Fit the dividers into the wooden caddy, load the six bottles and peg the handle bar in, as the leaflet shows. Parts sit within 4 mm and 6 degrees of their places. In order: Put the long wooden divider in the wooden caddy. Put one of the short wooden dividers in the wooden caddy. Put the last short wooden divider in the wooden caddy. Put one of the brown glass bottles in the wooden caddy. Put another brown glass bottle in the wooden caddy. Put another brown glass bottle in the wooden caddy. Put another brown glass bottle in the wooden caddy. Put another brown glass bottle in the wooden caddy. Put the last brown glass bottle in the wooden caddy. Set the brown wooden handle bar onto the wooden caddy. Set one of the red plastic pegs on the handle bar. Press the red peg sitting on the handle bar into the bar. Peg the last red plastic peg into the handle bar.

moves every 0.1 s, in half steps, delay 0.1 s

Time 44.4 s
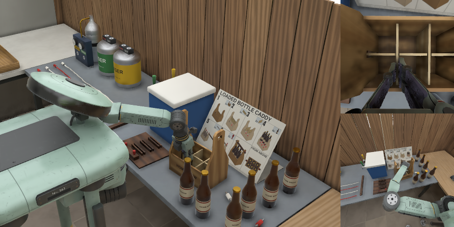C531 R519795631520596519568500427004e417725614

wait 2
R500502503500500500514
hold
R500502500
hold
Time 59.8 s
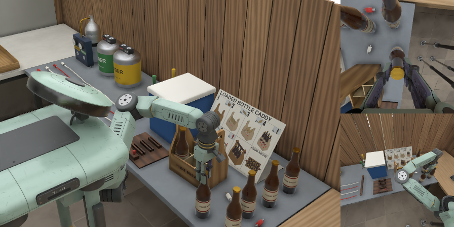C531 R532763564500600500426500433028e458715613

R487450527
R479444544
R472436557
R469432562
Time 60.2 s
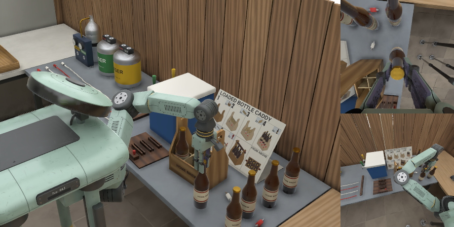C531 R529752569500600500426500433028e453712613

R469432568
R473436575
R480440579
R491448585
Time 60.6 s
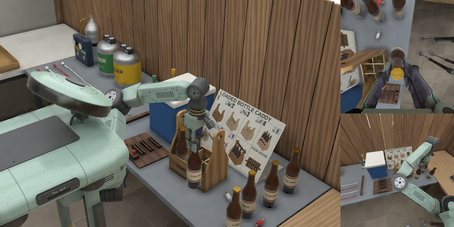C531 R523738585500600500426500433028e444710613

R503458588e489484491
R518470581501498499500e499470484
R532484569e520478489
R552500550e541494496
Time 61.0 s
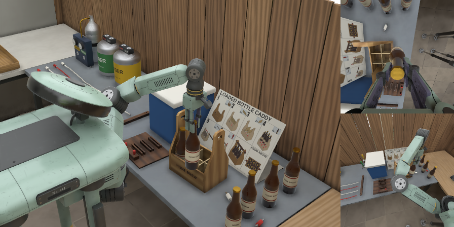C531 R523729603500600499426499433028e442707611

R562516531
R554526517
R535530507
R517518503
